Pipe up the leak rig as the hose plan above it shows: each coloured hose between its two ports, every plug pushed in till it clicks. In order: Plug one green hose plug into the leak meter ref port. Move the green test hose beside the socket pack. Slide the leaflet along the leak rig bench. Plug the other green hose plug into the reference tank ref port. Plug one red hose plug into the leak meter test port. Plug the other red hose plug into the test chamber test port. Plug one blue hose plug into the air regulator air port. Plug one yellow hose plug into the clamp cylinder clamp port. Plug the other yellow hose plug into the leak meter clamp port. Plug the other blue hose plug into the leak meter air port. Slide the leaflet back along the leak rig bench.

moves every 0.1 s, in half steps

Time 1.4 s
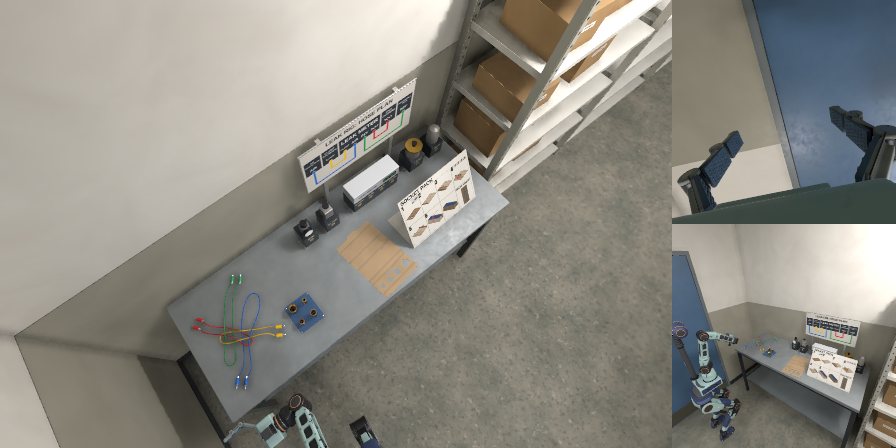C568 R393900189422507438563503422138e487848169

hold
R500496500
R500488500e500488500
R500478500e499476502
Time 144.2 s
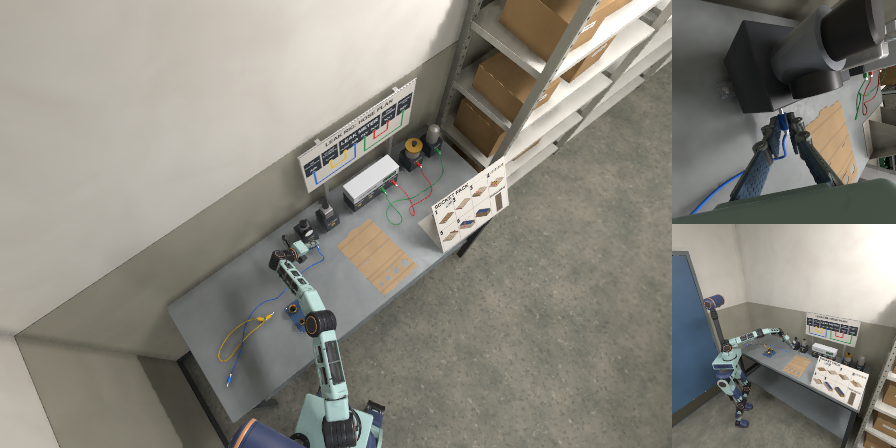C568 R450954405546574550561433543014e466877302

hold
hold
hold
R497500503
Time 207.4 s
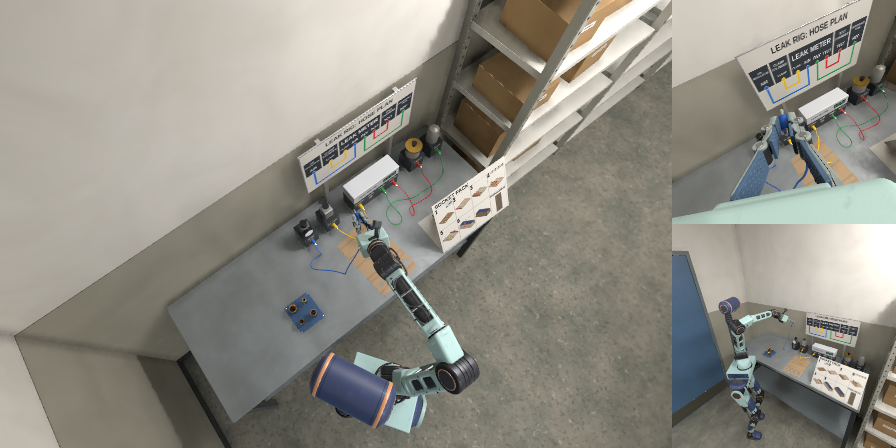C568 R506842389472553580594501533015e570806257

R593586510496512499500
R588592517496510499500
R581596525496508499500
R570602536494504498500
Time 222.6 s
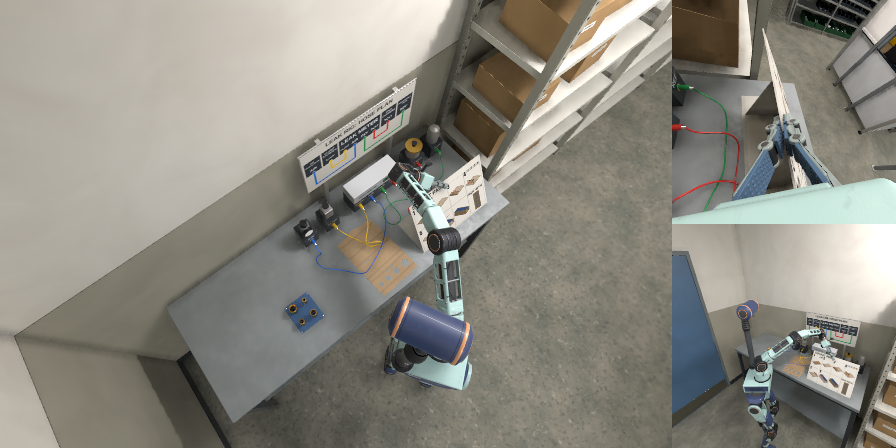C568 R597906456576564512553450431002e577845368

R466502515
R470502512
R477502510502498501500
R484502509
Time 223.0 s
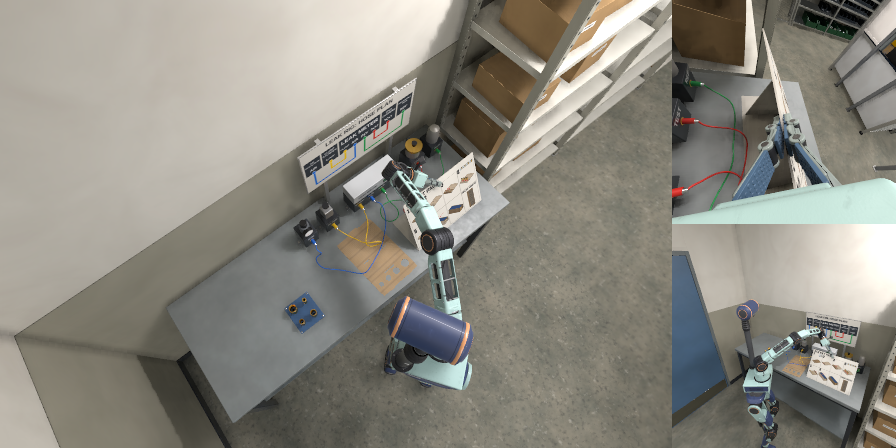C568 R591906458576564513554450432002e573849370

R492502505
hold
hold
R497502501500500500522
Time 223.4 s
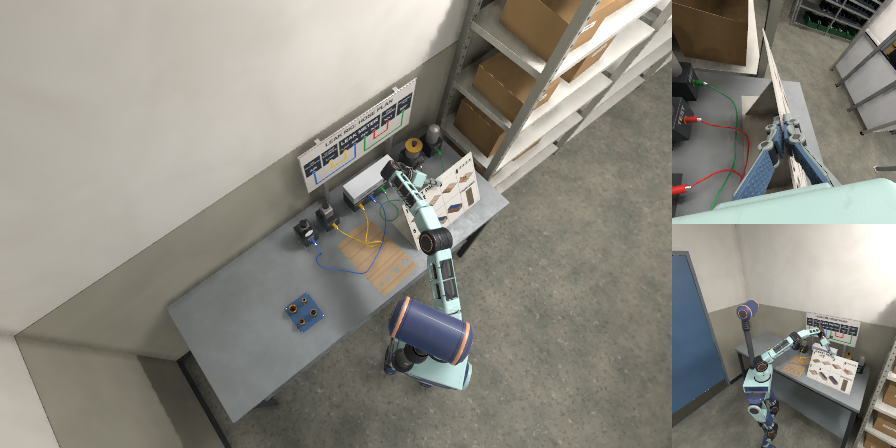C568 R590906459575564513554450432002e572849370

hold
hold
hold
hold
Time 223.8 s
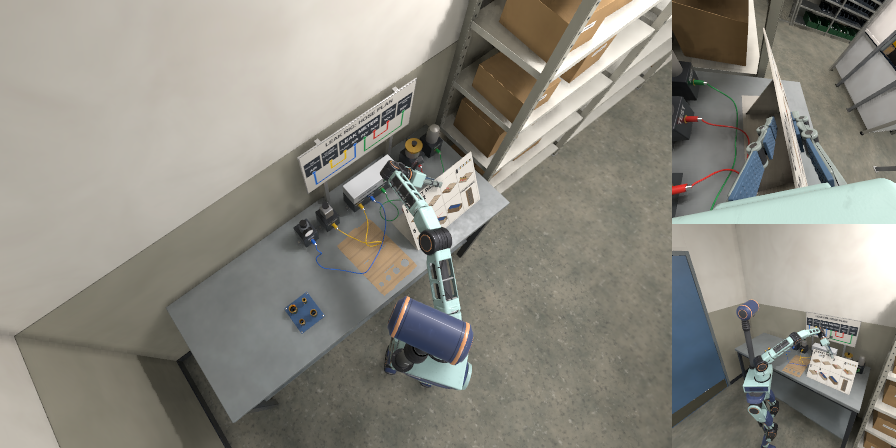C568 R589906459576564513554450432028e572850370

hold
R498498499
R484486498
R464470495
R443452491
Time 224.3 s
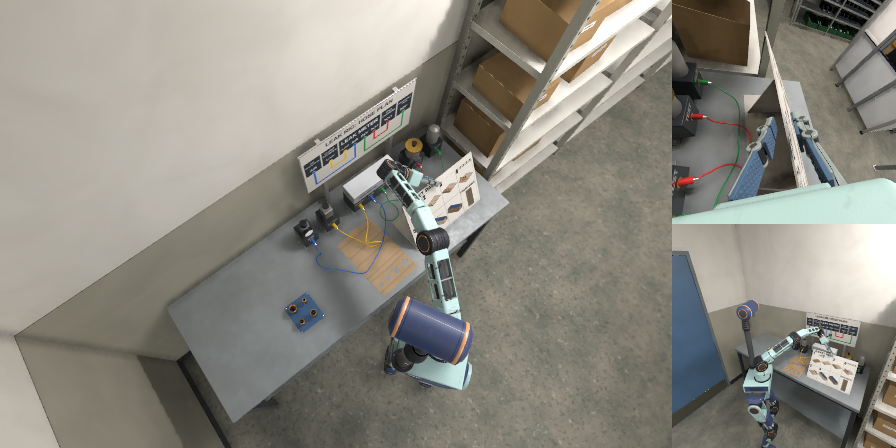C568 R584902458575564513554450432028e569850370

R435442486
R446444473
R466446461
R487446439e528426461
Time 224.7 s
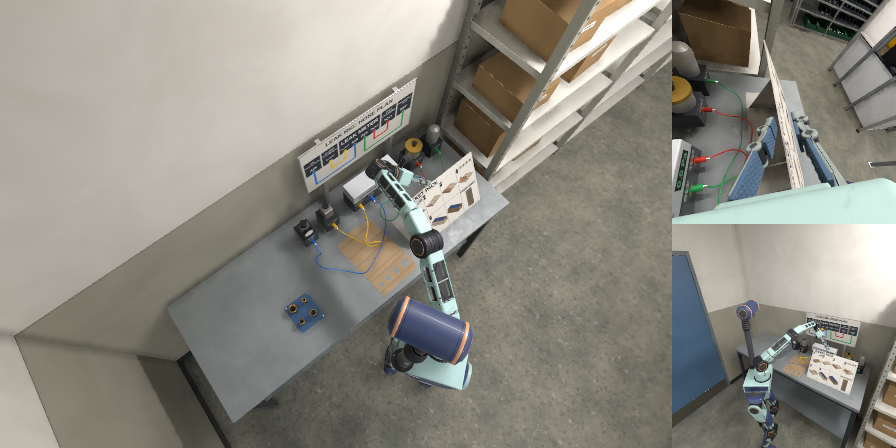C568 R574889451575564514554451432028e563845366

R503448420
R514450413
R513452415499502502540
R510460429499502502540
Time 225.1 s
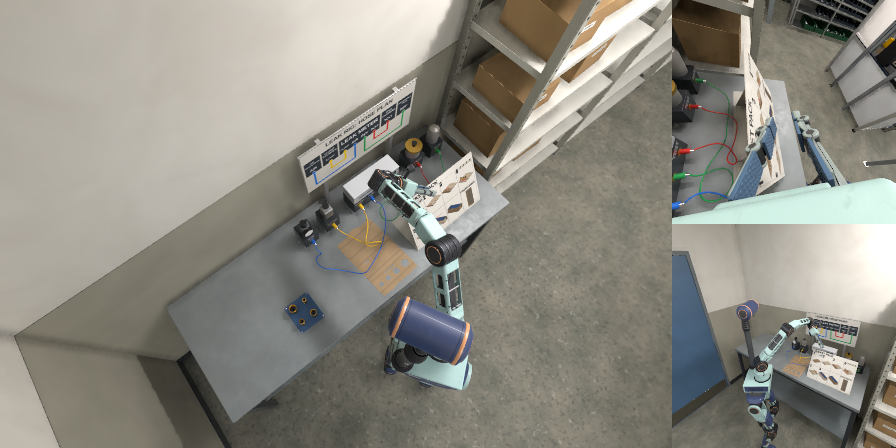C568 R576879433575564515555451432035e572825353

R510468442497502501540
R507478460498502499540
R506486474498502499537
R502494488
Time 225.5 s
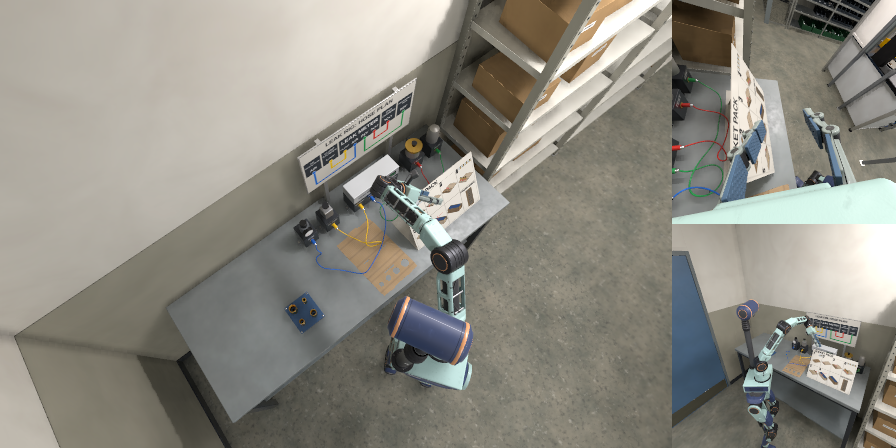C568 R577874425576564514554451432068e575818345

hold
hold
hold
hold
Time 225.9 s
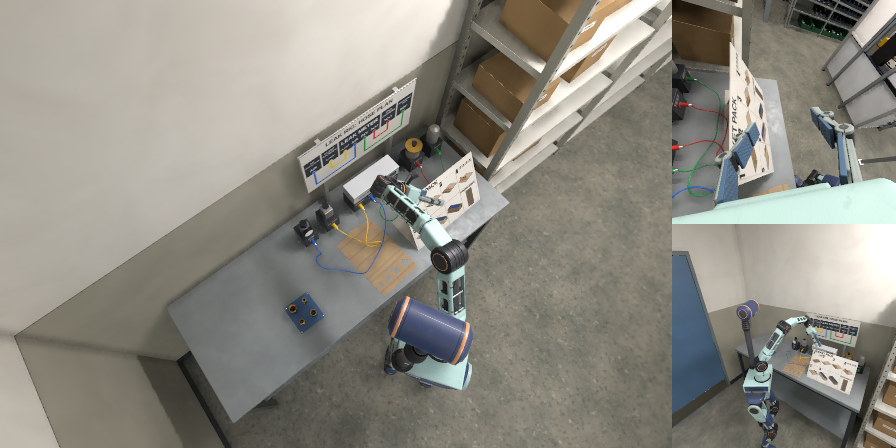C568 R577874425576564513554450432091e575818345

hold
hold
hold
hold
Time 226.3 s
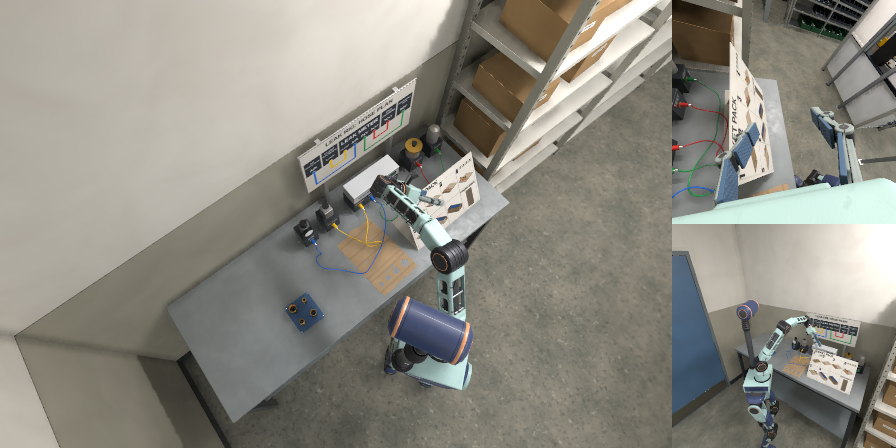C568 R577874425576564513554450432091e575818345

hold
hold
hold
hold
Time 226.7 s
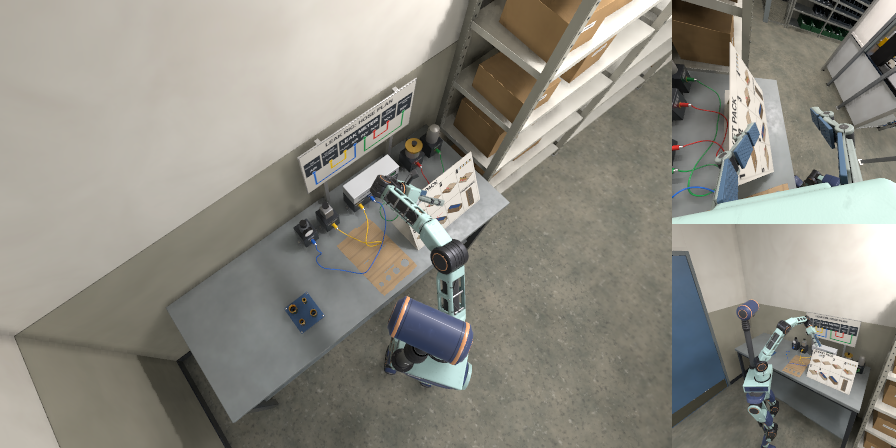C568 R577874425576564513554450432091e575818345

done
